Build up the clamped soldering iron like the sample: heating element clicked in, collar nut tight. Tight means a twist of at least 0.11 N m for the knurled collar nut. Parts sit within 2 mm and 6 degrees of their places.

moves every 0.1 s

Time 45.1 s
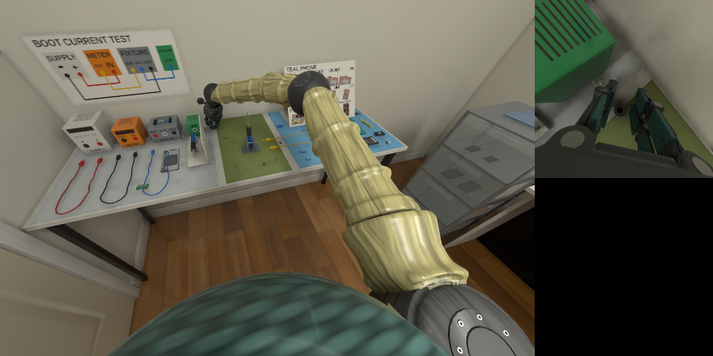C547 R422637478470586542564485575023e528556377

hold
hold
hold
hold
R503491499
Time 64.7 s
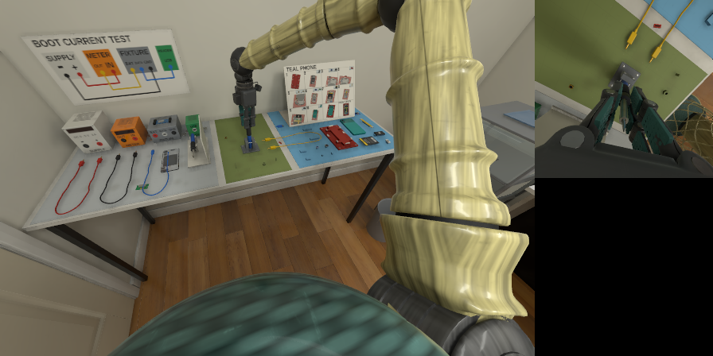C547 R477609431500600500545500410016e562504358

R499499498500555499500
R499499498500544499512
R499499498500504500500
R499499499500465500500
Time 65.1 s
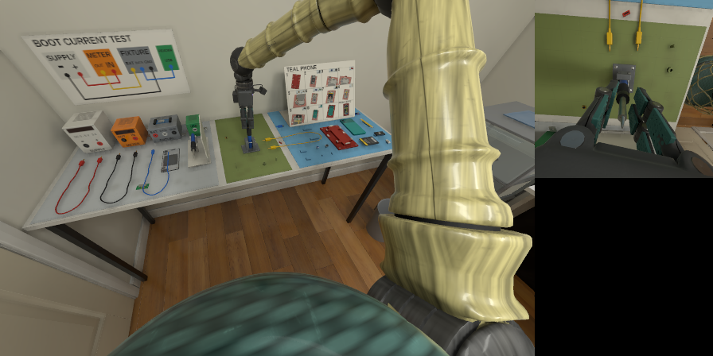C547 R477608430500600500515500401028e557499356

R501500501500448500500
R501501501499445499500e518518511
R500499500500445500500
R499499499500445500500
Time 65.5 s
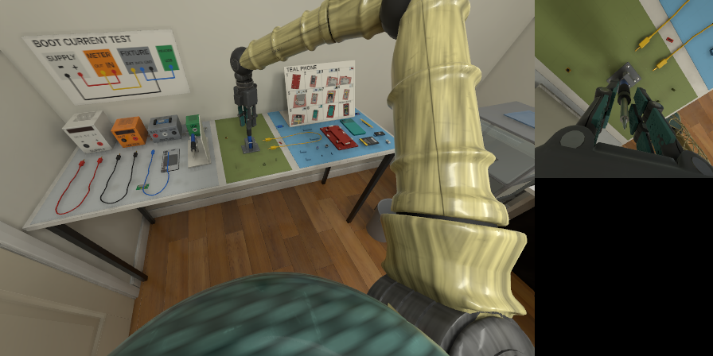C547 R477609431501600500576499436028e565507360

R500500499500445500500
R500501500500445500500
R500500500500445500500
R500500500500446500500
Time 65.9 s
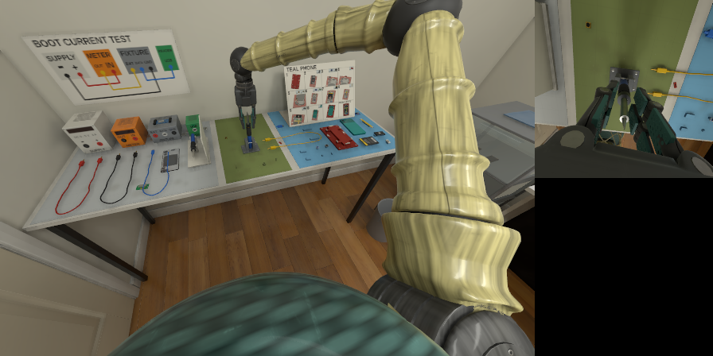C547 R477608431501600500597499523028e571515364

R500500500499447500500
R500500500499448500500
R500500500500448500500
R500500500500448500500
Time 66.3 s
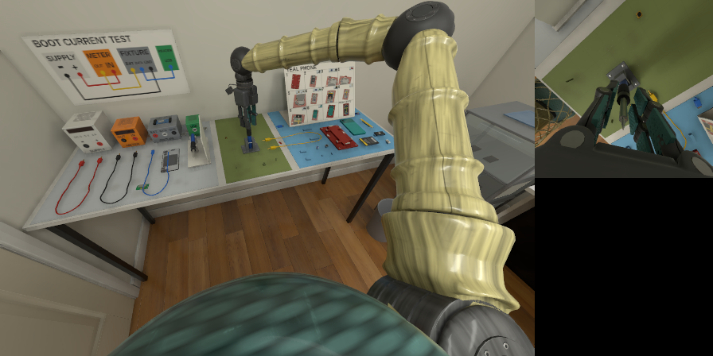C547 R477608431501600500551500586028e576523367

R500500499499448500500
R499500500499448500500
R500500500500448500500
R500500499500448501500
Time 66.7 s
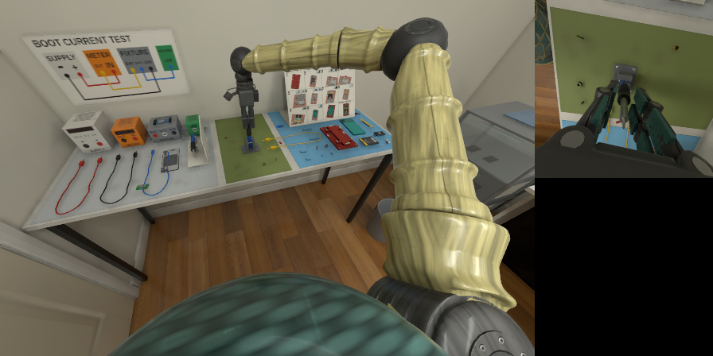C547 R477608431501600500475500597028e578529369

R500500499500447500500
R500500500500447500500
R499500500500448500500
R500500500499448500500
